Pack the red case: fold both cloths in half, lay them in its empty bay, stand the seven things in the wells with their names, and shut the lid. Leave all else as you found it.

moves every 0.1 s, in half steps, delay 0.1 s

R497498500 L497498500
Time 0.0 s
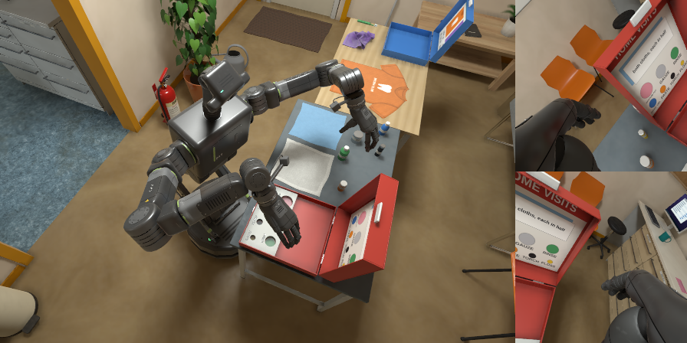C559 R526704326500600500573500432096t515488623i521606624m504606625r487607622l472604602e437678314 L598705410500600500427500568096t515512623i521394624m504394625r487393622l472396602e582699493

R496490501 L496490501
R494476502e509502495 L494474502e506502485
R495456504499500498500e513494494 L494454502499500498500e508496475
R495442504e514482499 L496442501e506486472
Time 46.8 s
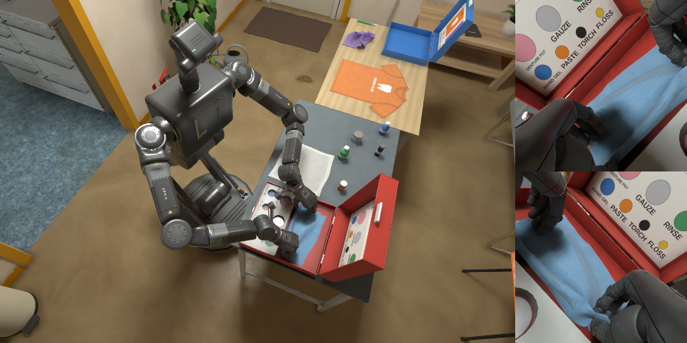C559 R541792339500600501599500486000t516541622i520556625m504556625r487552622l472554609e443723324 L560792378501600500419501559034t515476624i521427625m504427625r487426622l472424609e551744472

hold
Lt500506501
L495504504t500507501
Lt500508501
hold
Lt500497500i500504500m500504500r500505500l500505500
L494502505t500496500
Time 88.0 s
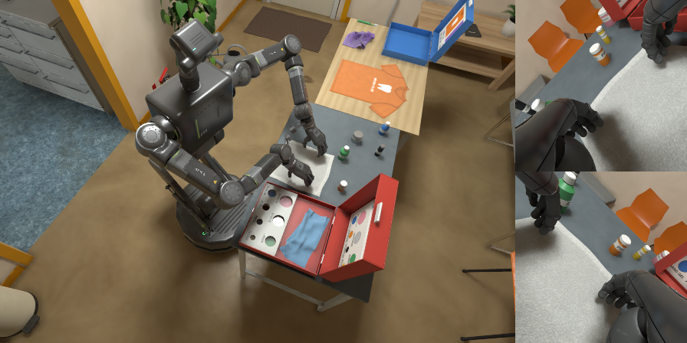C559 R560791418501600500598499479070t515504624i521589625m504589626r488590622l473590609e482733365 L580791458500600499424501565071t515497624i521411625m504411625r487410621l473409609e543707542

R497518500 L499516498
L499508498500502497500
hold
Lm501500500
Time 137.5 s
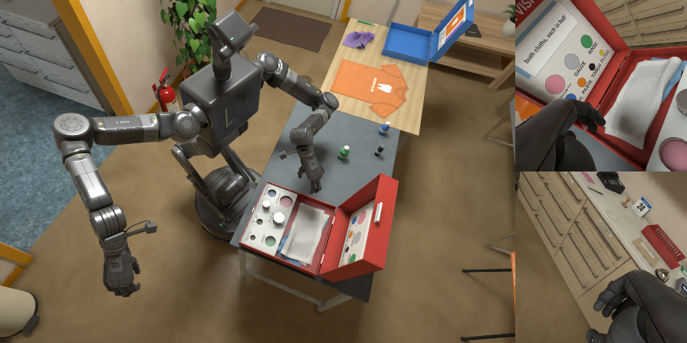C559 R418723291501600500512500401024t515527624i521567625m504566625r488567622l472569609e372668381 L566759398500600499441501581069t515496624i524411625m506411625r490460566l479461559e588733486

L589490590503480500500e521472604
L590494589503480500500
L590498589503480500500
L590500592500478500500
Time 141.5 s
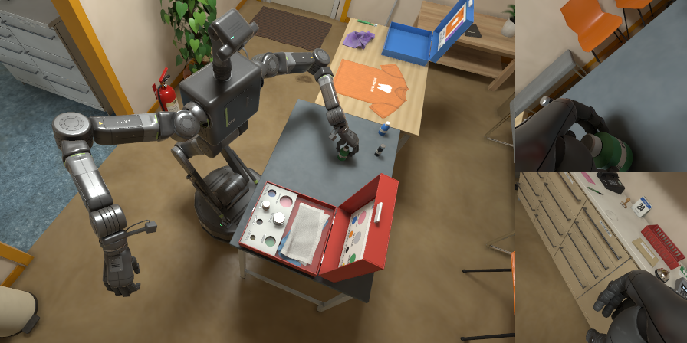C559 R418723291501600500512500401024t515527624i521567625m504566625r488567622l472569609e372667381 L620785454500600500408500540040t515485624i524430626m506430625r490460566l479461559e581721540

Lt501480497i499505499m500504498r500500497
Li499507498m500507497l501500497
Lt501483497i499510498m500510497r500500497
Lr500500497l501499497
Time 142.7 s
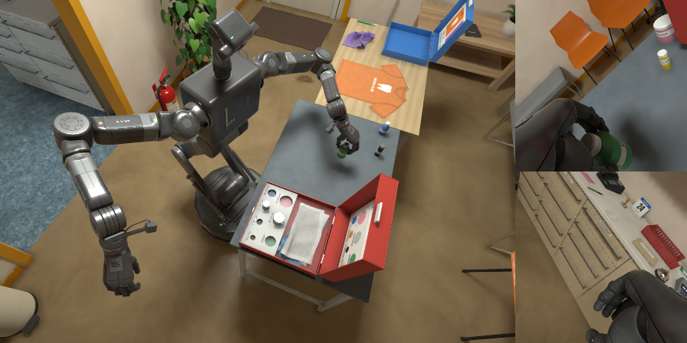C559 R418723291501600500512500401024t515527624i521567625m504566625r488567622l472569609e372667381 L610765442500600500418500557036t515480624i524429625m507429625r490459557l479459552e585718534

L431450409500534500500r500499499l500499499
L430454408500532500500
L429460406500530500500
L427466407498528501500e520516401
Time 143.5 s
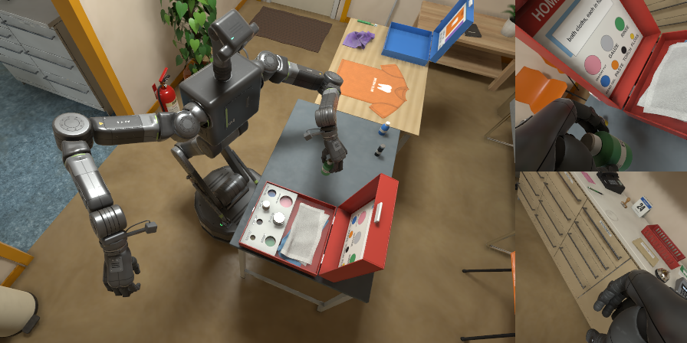C559 R418723291501600500512500401024t515527624i521567625m504566625r488567622l472569609e372668381 L581750406500600500446500584036t515480624i524429625m507429625r490458556l478458551e592725496

L426494406500516500500
L426500406498514501500
L423506405498514501500
L423510405497514500500e465502397
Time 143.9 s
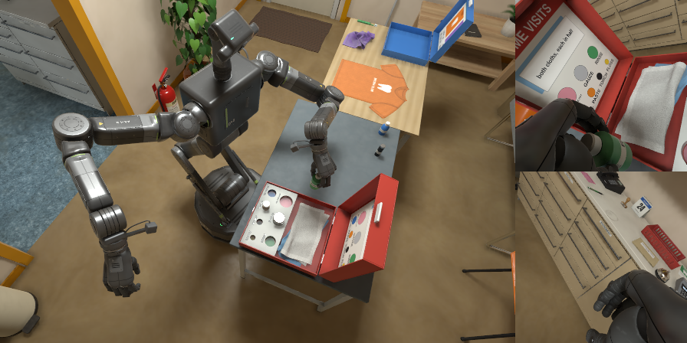C559 R418723291501600500512500401024t515527624i521567625m504566625r488567622l472569609e372668381 L567750388500600500455499589036t515480624i524429625m507429625r490458556l478458551e588727475

L421516407499514498500e460500401
L424524410500514500500
L422532411498516501500
L422538414498518501500
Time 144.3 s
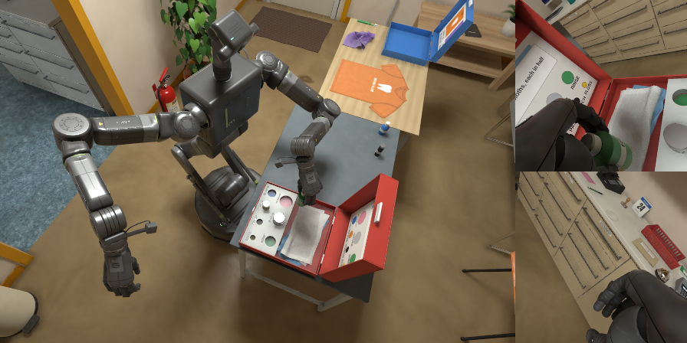C559 R418724291500600500512500401024t515527624i521567625m504566625r488567622l472569609e372668381 L551753370500600501464499593036t515480624i524429625m507429625r490458556l478458551e579727457

L423546415497518500500
L424550420497520500500e439504431
L428554424497520500500e450484435
L432554429498520501500e457462437
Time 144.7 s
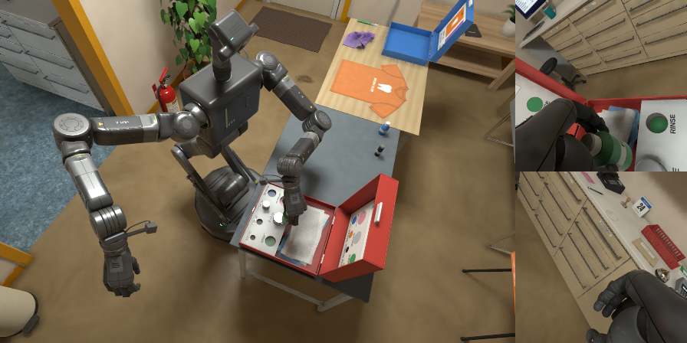C559 R418723291500600500512500401024t515527624i521567625m504566625r488567622l472569609e372667381 L536762353500600500476500597036t515480624i524429625m507429625r490458556l478458551e568728444

L442552439498516501500e460458442
L455544451498514501500e462470453
L470530470498510501500
L487514487
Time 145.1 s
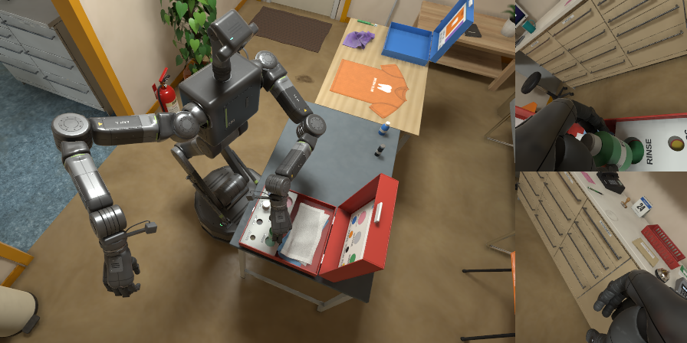C559 R418724291501600500512500401024t515527624i521567625m504566625r488567622l472569609e372667381 L525772342500600500486500599036t515480624i524429625m507429625r490458556l478458551e561722435

hold
hold
hold
hold
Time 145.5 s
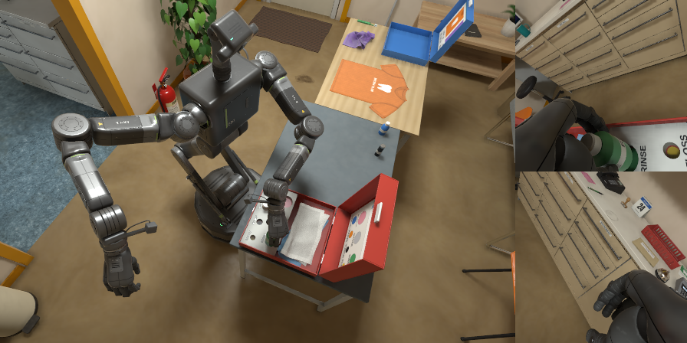C559 R419723291500600500512500401024t515527624i521567625m504566625r488567622l472569609e372667381 L524773341499600500488500599036t515480624i524429625m507429625r490458556l478458551e561723435

hold
hold
L500496503
hold
hold
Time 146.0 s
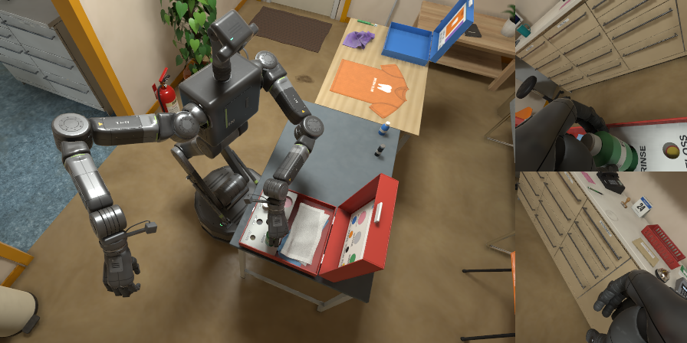C559 R419723291501600500512500401024t515527624i521567625m504566625r488567622l472569609e372668381 L524773341499600500488500599036t515480624i524429625m507429625r490458556l478458551e561723435

hold
L503510503
L503524503499500498500
L503536503
L501536502
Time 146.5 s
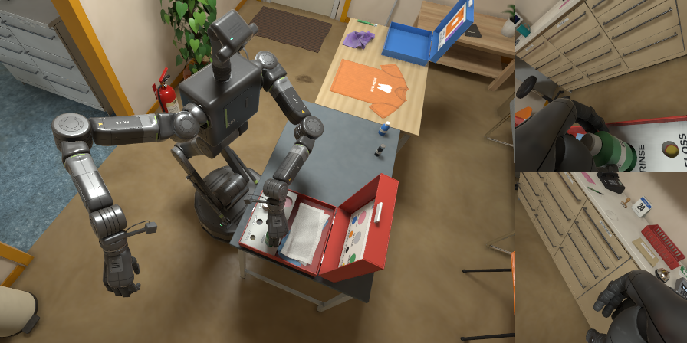C559 R418723291501600500512500401024t515527624i521567625m504566625r488567622l472569609e372668381 L524776341500600499488501599036t515480624i524429625m507429625r490458556l478458551e560725435

L501534502
L501532502
L500520503
hold
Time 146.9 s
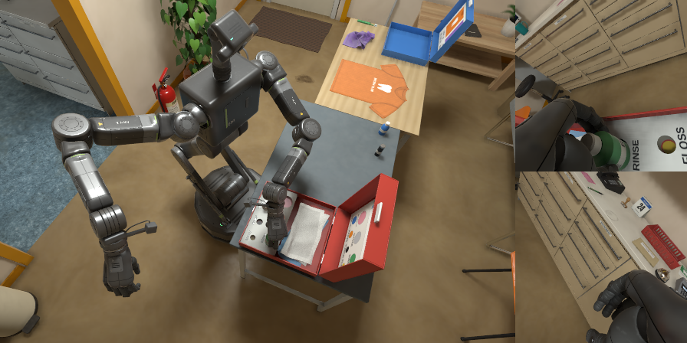C559 R418723291501600500512500401024t515527624i521567625m504566625r488567622l472569609e372668381 L524783341500600499488501599036t515480624i524429625m507429625r490458556l478458551e559728436

L501498502
hold
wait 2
Lt501487498i500506499m499506499
L501496502t500495500i500502500m500502500
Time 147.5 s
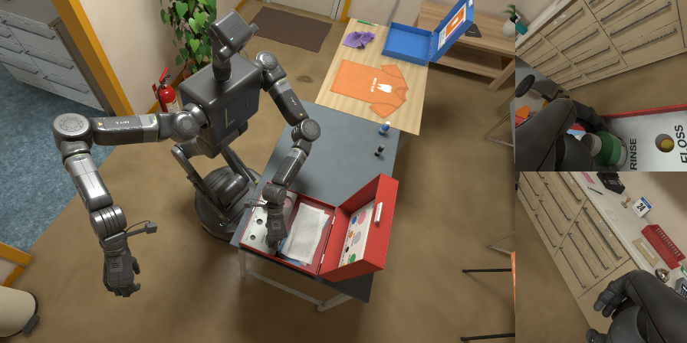C559 R418723291501600500512500401024t515527624i521567625m504566625r488567622l472569609e372667381 L524784341500600499488501599036t515480624i524429625m507429625r490458556l478458551e559728436

Lt500501500i500499500m500499500
Lt500501500
Lt500501500i500498500m500498500
L501492502t500502500i500498500m500498500
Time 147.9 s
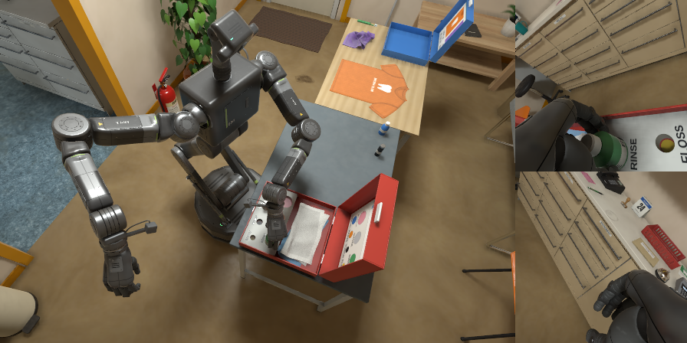C559 R418723291501600500512500401024t515527624i521567625m504566625r488567622l472569609e372667381 L524783341500600499488501599040t515483625i524427625m507427626r490458556l478458551e559728436

L501470502t500505500i500494500m500494500r500501501l500501501
L501446502t500508500i500490500m500490500r500503503l500500503
L501428502t500506500r500501506l500501503e512458490
L504426505t500503500r500501505l501503504e515458493
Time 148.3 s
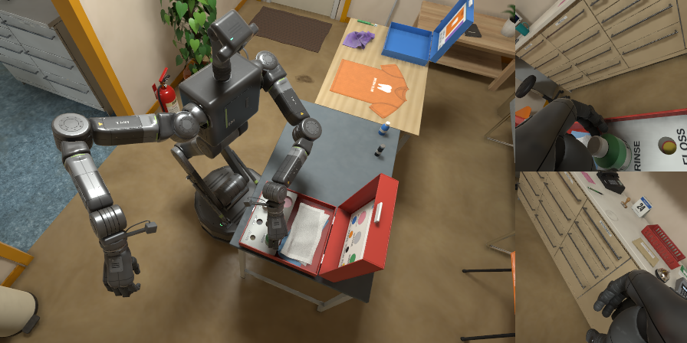C559 R418723291501600500512500401024t515527624i521567625m504566625r488567622l472569609e372667381 L524777341500600499488501599054t515488625i524419626m507419626r490460558l478459553e561724435

L522442521500496500500l501502505
L543462543500490500500r500500502l500500503
L566476565501486502500r500500502l500499503
L578476581501484502500r500500502l500500502
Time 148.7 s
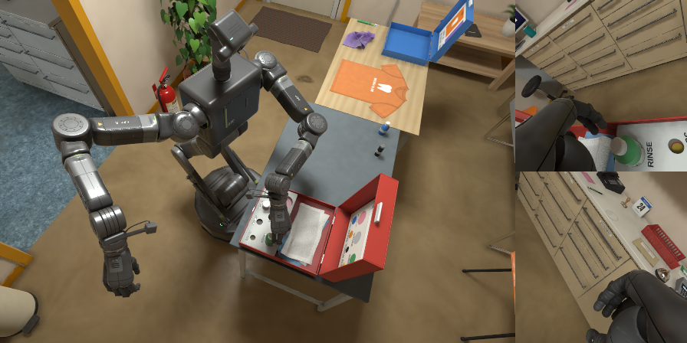C559 R418724291501600500512500401024t515527624i521567625m504566625r488567622l472569609e372667381 L529767346500600499484501599058t515490625i524416626m507416626r490460563l478461558e569720440

L586480587500482500500r500500502e569492575
L588482589500482500500r500500502
L588482589502480499500
L588484589503480500500
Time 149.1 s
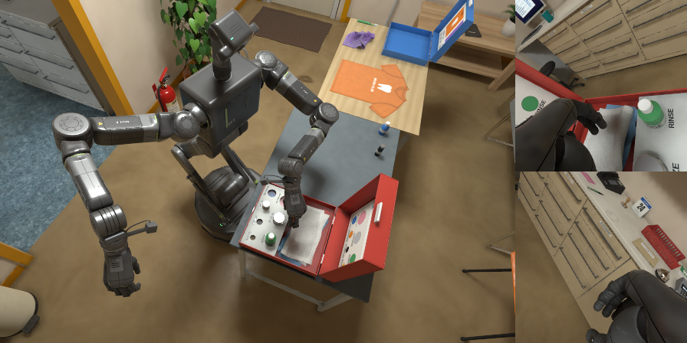C559 R419723291501600500512500401024t515527624i521567625m504566625r488567622l472569609e372667381 L545763362500600499472502596059t515490625i524416626m507416626r490460565l478461560e582719456

L586484587503480500500e548490587
L589486587501480502500e545486590
L588484586500480500500
L588484586500480500500
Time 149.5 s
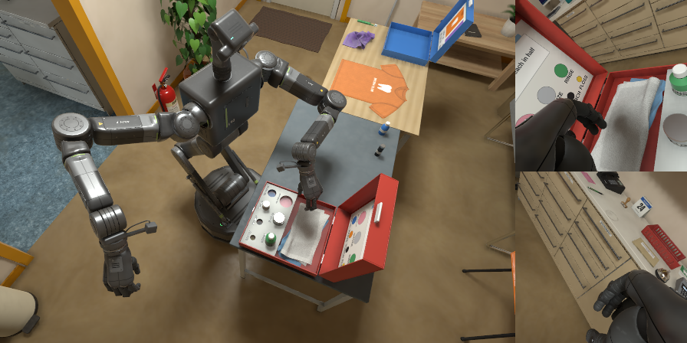C559 R419724291501600500512500401024t515527624i521567625m504566625r488567622l472569609e372668381 L562760379500600499460501591059t515490625i524416626m507416626r490460566l478461560e591718474

L588484586500480500500
L589486587501478502500
L589486587503478500500e513478592
L589486585503478500500e509476591
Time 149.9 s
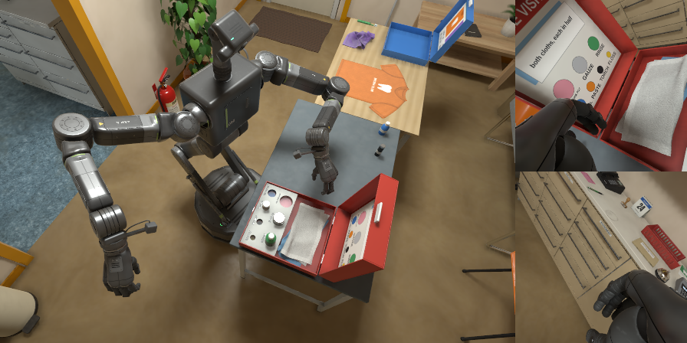C559 R418723291501600500512500401024t515527624i521567625m504566625r488567622l472569609e372668381 L578758395500600499447501585059t515490625i524416626m507416626r490460566l478461560e595715493

L591486583500476500500e504476590
L589490585500476500500
L591490586500476500500
L591494586501478502500
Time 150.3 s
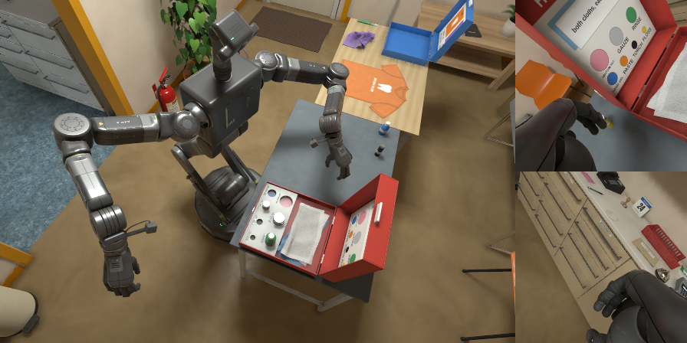C559 R418723291501600500512500401024t515527624i521567625m504566625r488567622l472569609e372668381 L596755411500600499435501576059t515490625i524416626m507416626r490460566l478461560e595711510

L592496585501478502500
L589498585500478500500
L591500586502476499500e482478566
L591502586500476500500
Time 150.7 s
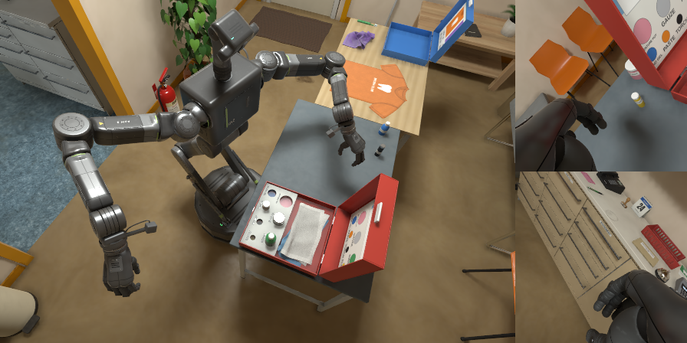C559 R418723291501600500512500401024t515527624i521567625m504566625r488567622l472569609e372668381 L613754427500600500424500565059t515490625i524416626m507416626r490460566l478461560e592708525

L592504588500478500500
L591508586500480500500
L589510585500480500500
L589514585500480500500
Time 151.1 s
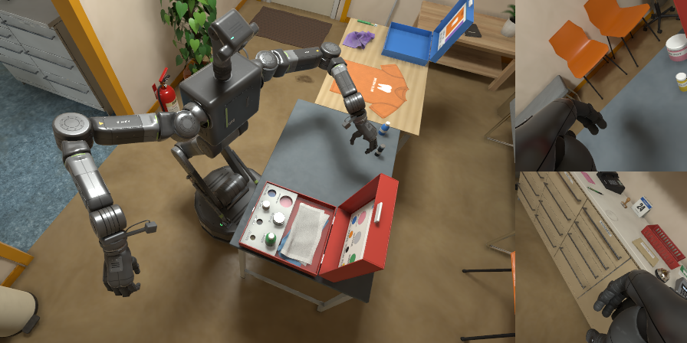C559 R418723291501600500512500401024t515527624i521567625m504566625r488567622l472569609e372668381 L630755444500600500416500554059t515490625i524416626m507416626r490460566l478461560e588706534

L589516587502480499500
L586516587502480499500
L586518587500482500500
L587520584500482500500
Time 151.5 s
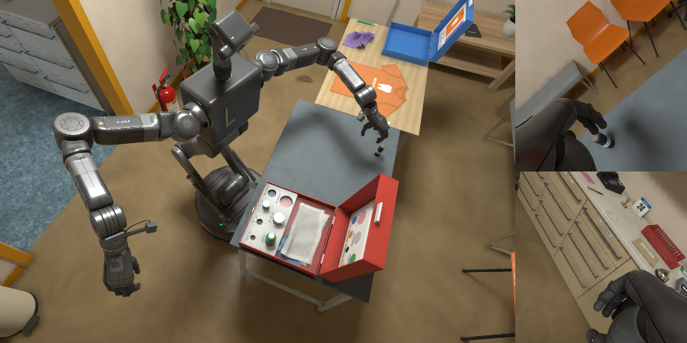C559 R419723291501600500512500401024t515527624i521567625m504566625r488567622l472569609e372668381 L647758460500600500409500542059t515490625i524416626m507416626r490460566l478461560e585705540

L587522584500482500500e497496505
L585524585500482500500e502498499
L586524587500482500500e505500493
L584528584502484499500
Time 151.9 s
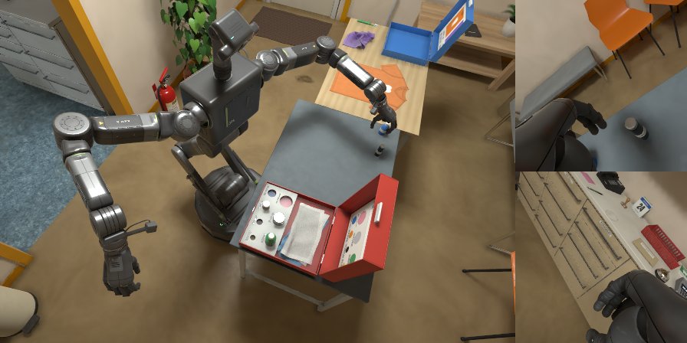C559 R419723291501600500512500401024t515527624i521567625m504566625r488567622l472569609e372668381 L663763477499600500405499531059t515490625i524416626m507416626r490460566l478461560e585705540

L580526579502484499500
L572528573502486499500
L559528560500488500500
L544528544499492498500
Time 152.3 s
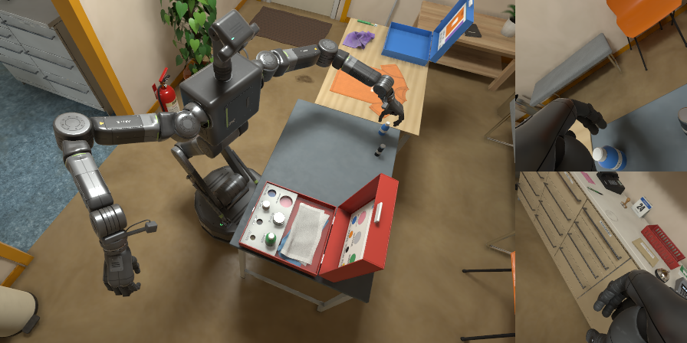C559 R419723291501600500512500401024t515527624i521567625m504566625r488567622l472569609e372668381 L678768492499600500402499522059t515490625i524416626m507416626r490460566l478461560e588708535

L525518524
L510508510502498499500
hold
hold
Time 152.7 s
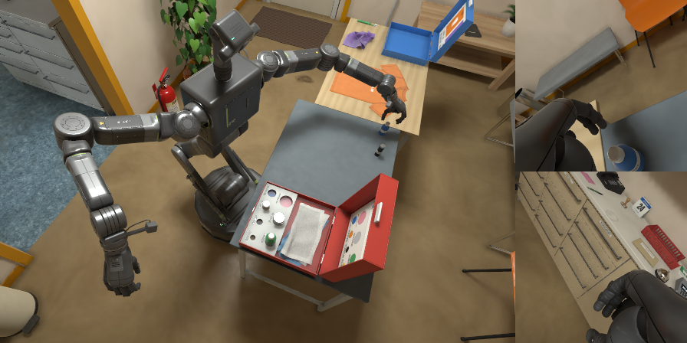C559 R419723291501600500512500401024t515527624i521567625m504566625r488567622l472569609e372668381 L682771496500600500402500519059t515490625i524416626m507416626r490460566l478461560e588709533

hold
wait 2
L500500497
hold
hold
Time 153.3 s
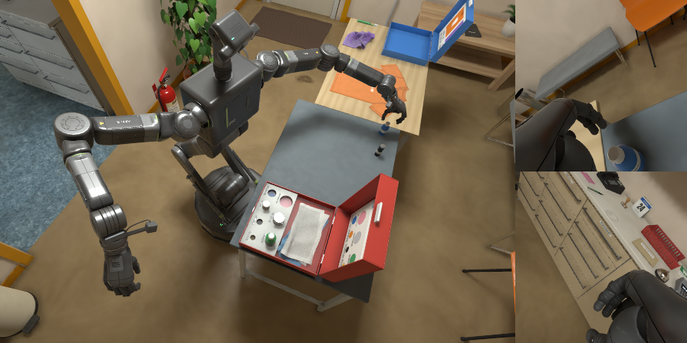C559 R419723291500600500512500401024t515527624i521567625m504566625r488567622l472569609e372668381 L682771496500600500402500519059t515490625i524416626m507416626r490460566l478461560e588709533

L499520498t500495500i500505500m500505500
L496540498
L494556499i500505500m500506500
L498556501t500496500i500505500m500506500
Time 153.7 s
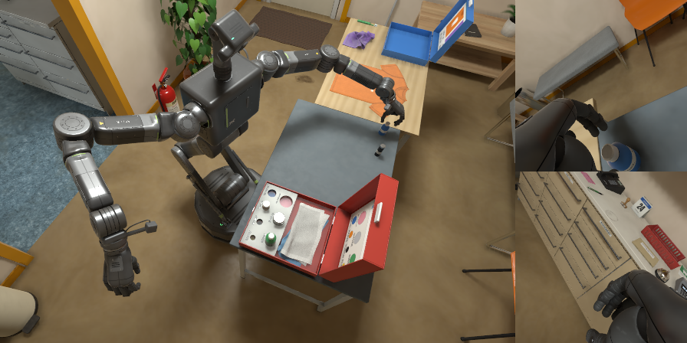C559 R419723291501600500512500401024t515527624i521567625m504566625r488567622l472569609e372668381 L681777496500600500402500519049t515486625i524421626m507421626r490460566l478461560e588711532

L500552500t500496500i500505500m500506500
L500544497t500496500i500506500m500506500
L500526500t500496500i500506500m500506500
Lt500496500i500506500m500506500
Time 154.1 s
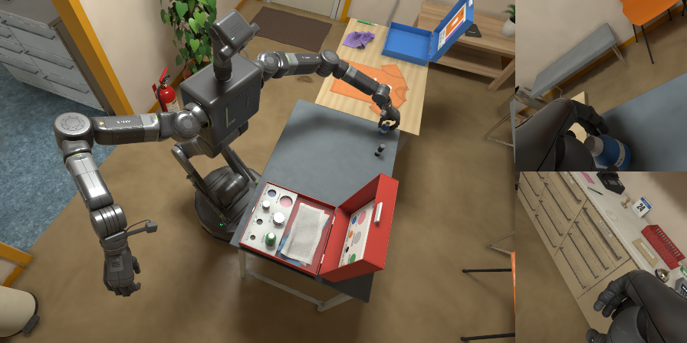C559 R419723291500600500512500401024t515527624i521567625m504566625r488567622l472569609e372668381 L681786496500600500402500519038t515481625i524428626m506429626r490460566l478461560e589715529

Lt500495500i500506500m500506500
Lt500499500i500506500m500501500
Li500506500
Lt500492498i499503499m500505498
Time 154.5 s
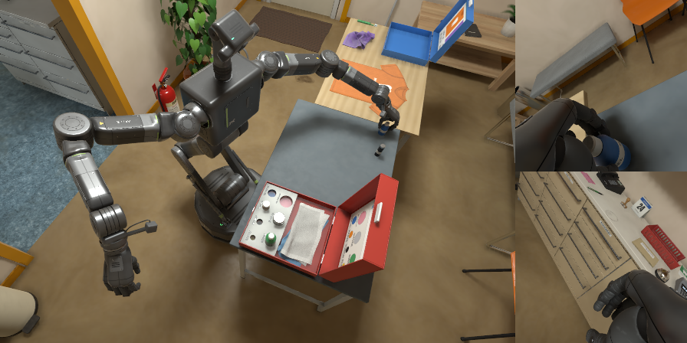C559 R419723291501600500512500401024t515527624i521567625m504566625r488567622l472569609e372668381 L681786496500600500402500519033t515481625i525434626m507432626r490460566l478461560e589715529

L502500499t501485497i499504498m499508497r500500497l501500497
Lt501487497i499503498m500506498
Lt501487498i499505499r500500497
L500494497t501487498i499506499m500507498r500500497l501499497
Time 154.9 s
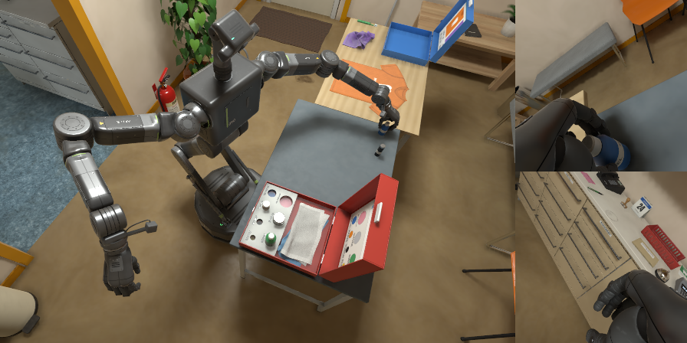C559 R419723291501600500512500401024t515527624i521567625m504566625r488567622l472569609e372668381 L681786496500600500402500519031t515479624i524433625m507433625r490460563l479461557e589715529

L496470495
L490440490500502500500t501486497r500500497
L468416477500504500500i499506498r500500497l500500498
L444410460500508500500t501485497i499507498m499508497l500500498
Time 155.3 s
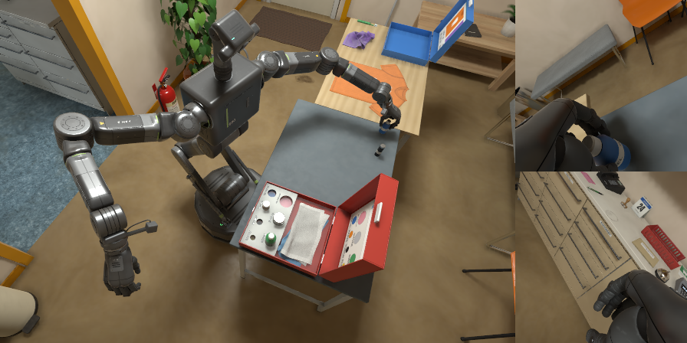C559 R419723291500600500512500401024t515527624i521567625m504566625r488567622l472569609e372668381 L679777494500600500402500520030t515479624i524434626m506433626r490460560l479460554e588711534

L425418445500510500500t501483496i499508498m499509497r500499498l500500498
L415428437500512500500t501482496r500499498l500499498e480464542
L410438431498514501500e481468536
L408444428498516501500r499499499e486476524
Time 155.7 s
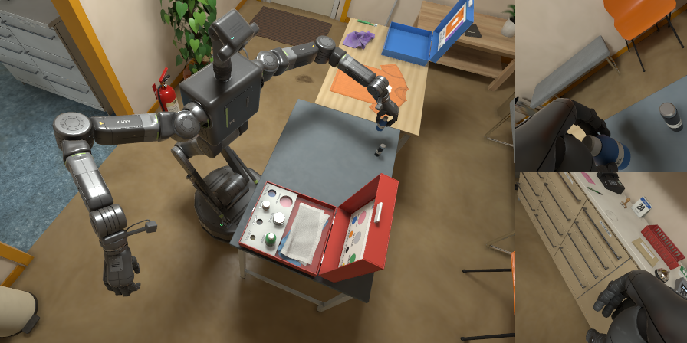C559 R418723291501600500512500401024t515527624i521567625m504566625r488567622l472569609e372668381 L664763483501600500404501527030t515478624i524434625m506433626r491459557l479459551e583704543

L407452426500516503500l500499499e488482520
L407454424501516502500e493488511
L404460423501518502500r500498499
L406464422500520503500
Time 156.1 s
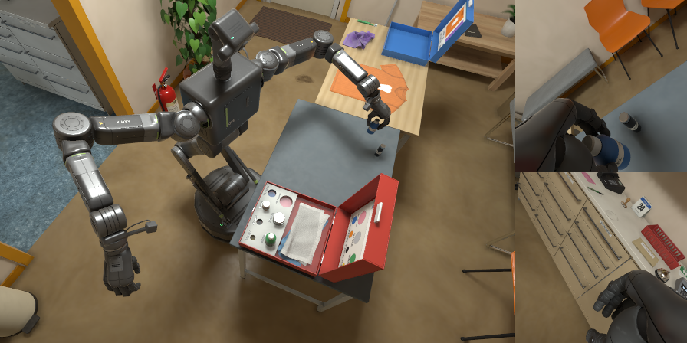C559 R419723291500600500512500401024t515527624i521567625m504566625r488567622l472569609e372668381 L645754469501600500407501537030t515478624i524434625m506433626r490458556l478458551e582701546

L404472421500522503500
L406478419498524501500
L405484418500526500500
L405488418500526500500
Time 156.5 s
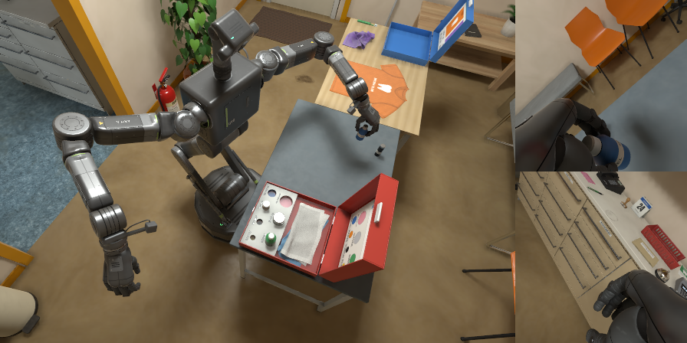C559 R418723291501600500512500401024t515527624i521567625m504566625r488567622l472569609e372668381 L627749454501600500414501551030t515478624i524434625m506433626r490457556l478458551e583702543

L403496416500528503500
L405502418500530503500e526508453
L403508422500530503500
L401512423500530500500
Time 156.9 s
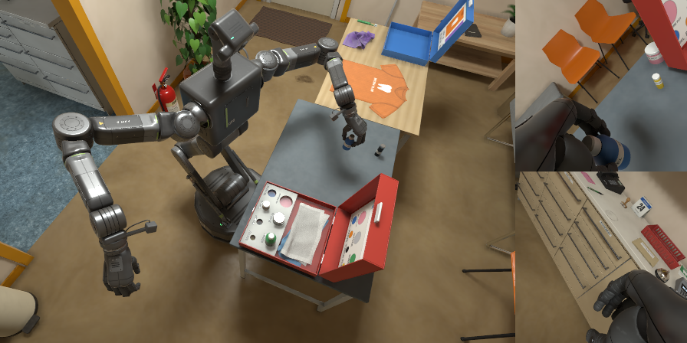C559 R418723291501600500512500401024t515527624i521567625m504566625r488567622l472569609e372668381 L608749439500600500425500566030t515478624i524434625m506433626r490457556l478458551e588704534

L398516426500530500500
L398518428500530500500
L396518432498530501500
L394516437498530501500
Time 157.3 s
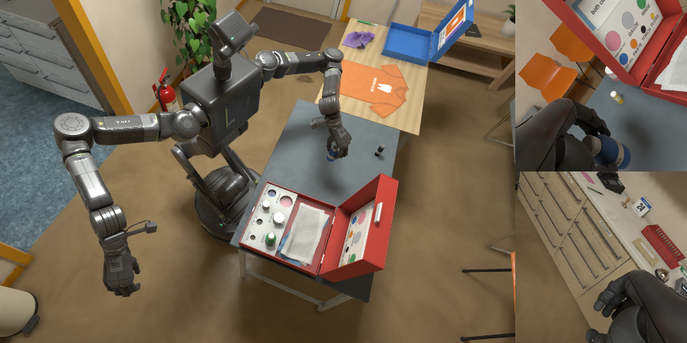C559 R418723291501600500512500401024t515527624i521567625m504566625r488567622l472569609e372668381 L588753425500600500440500580030t515478624i524434625m506433626r490457556l478458551e593709522

L391516439498528501500e516524418
L392516443501526502500
L391516445501526502500
L389514446500526500500
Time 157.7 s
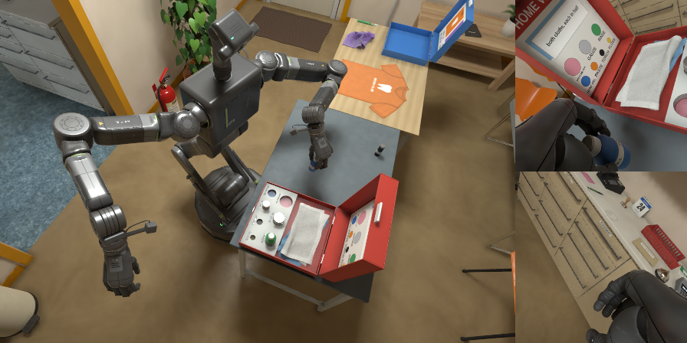C559 R418723291501600500512500401024t515527624i521567625m504566625r488567622l472569609e372668381 L567756414500600500455500589030t515478624i524434625m506433626r490457556l478458551e595715505

L389516449498526501500
L388520452498524501500e485530396
L390528453498522501500e479530396
L392534456500522500500
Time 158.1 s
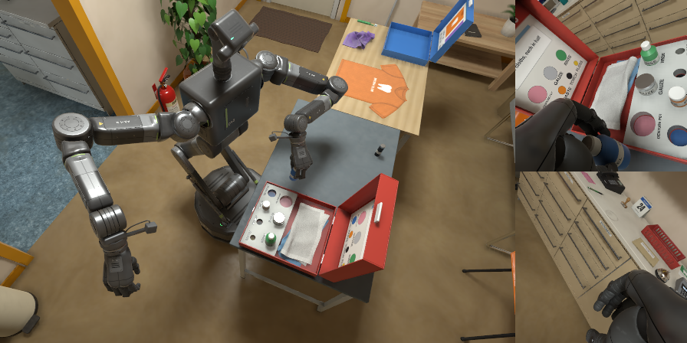C559 R418723291501600500512500401024t515527624i521567625m504566625r488567622l472569609e372668381 L545760404500600500470500595030t515478624i524434625m506433626r490457556l478458551e593721485

L404544462500518500500
L425550471500514500500
L449556482498510501500
L472550491
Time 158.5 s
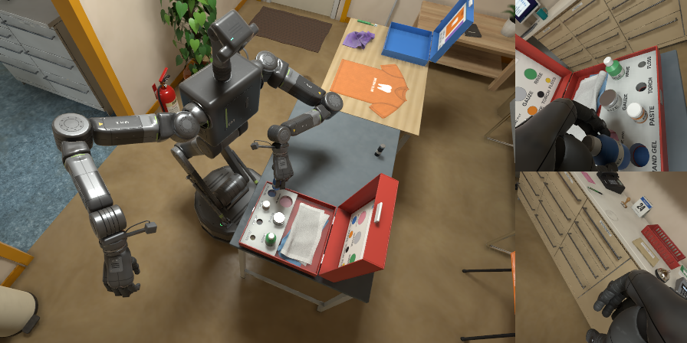C559 R418724291501600500512500401024t515527624i521567625m504566625r488567622l472569609e372668381 L529769398500600500480500598030t515478624i524434625m506433626r490457556l478458551e586729472

L490532498
hold
L503502500
hold
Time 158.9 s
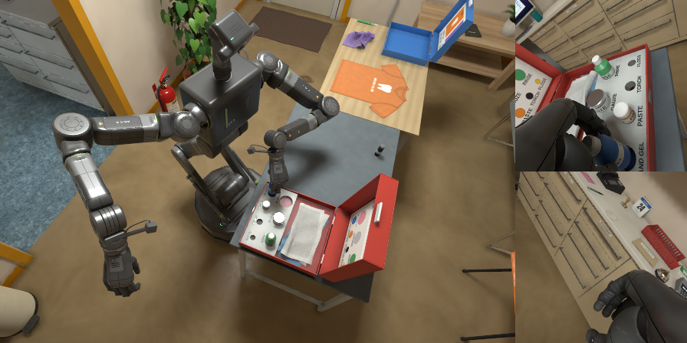C559 R418723291501600500512500401024t515527624i521567625m504566625r488567622l472569609e372668381 L527774397500600500481500598030t515478624i524434625m506433626r490457556l478458551e585732472

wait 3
L503498503
hold
Lt500483496i498509497
hold
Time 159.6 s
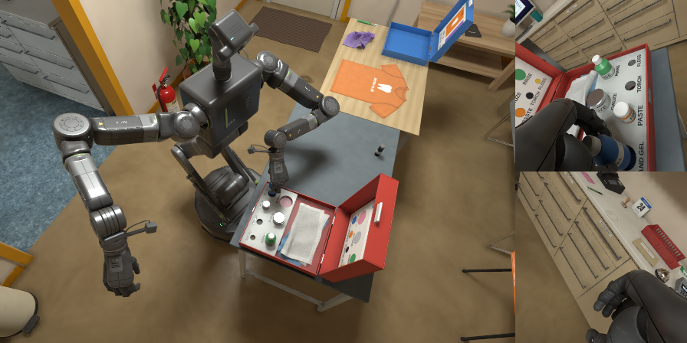C559 R418723291501600500512500401024t515527624i521567625m504566625r488567622l472569609e372668381 L528774398500600500481500598030t515478624i524434625m506433626r490457556l478458551e585732473

L503498500
hold
L503504500500500497500
L500518500501500494500
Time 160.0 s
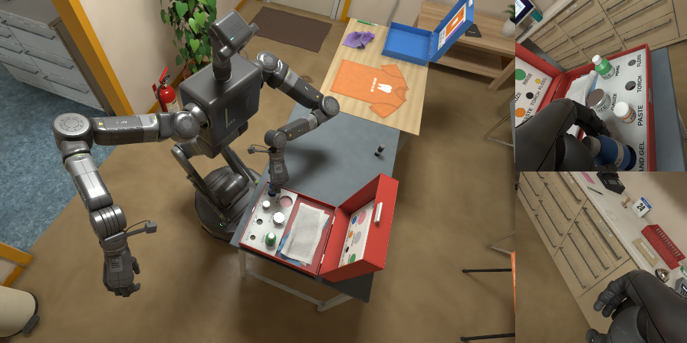C559 R418723291501600500512500401024t515527624i521567625m504566625r488567622l472569609e372668381 L528774398500600500481500598030t514478624i523434625m506433626r490457556l478458551e585732473

L497530500
L497536500499500496500
L499536498e494512502
L500536500
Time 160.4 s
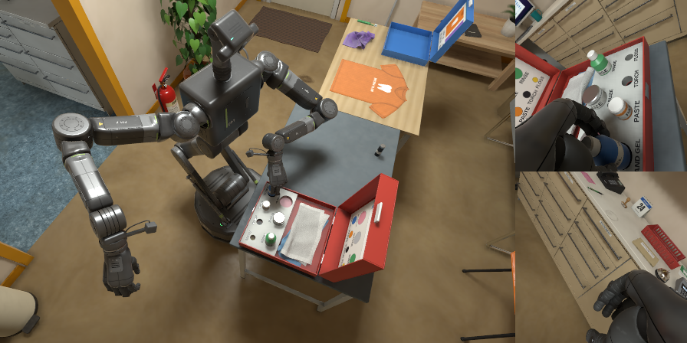C559 R418723291501600500512500401024t515527624i521567625m504566625r488567622l472569609e372668381 L527780398503600500481501598030t514478624i523434625m506433626r490457556l478458551e583735472

L503526500
L501514502
hold
hold
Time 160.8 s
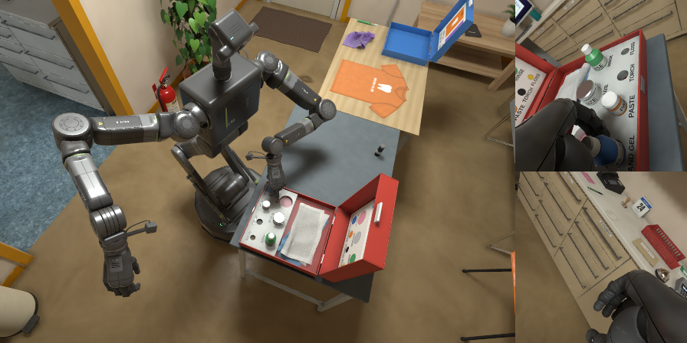C559 R418723291501600500512500401024t515527624i521567625m504566625r488567622l472569609e372667381 L527784397504600499481501598030t514478624i523434625m506433626r490457556l478458551e583736473

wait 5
Lt501491498i500504499m500505498
L500496500t501500500i500501500m500501500
Lt500501500i500499500m500499500
Lt500501500i500498500m500498500
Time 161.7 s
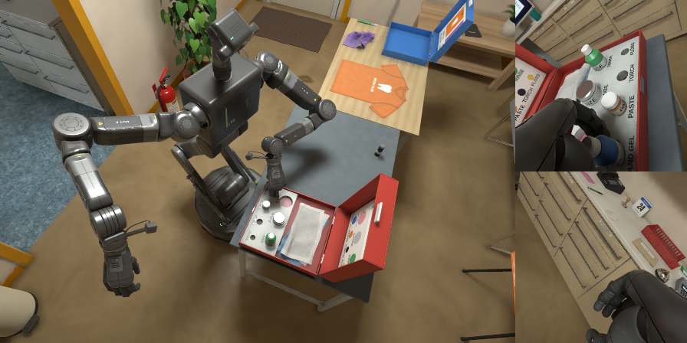C559 R418723291501600500512500401024t515527624i521567625m504566625r488567622l472569609e372667381 L527784397503600499481501598033t514481624i524433625m506432626r490457556l478458551e582736473

Lt500501500i500497500m500497500
L503494500t500502500i500497500m500497500
L503472500t500507500i500490500m500490500r500501504l500501503
L503446500i500490500m500490500
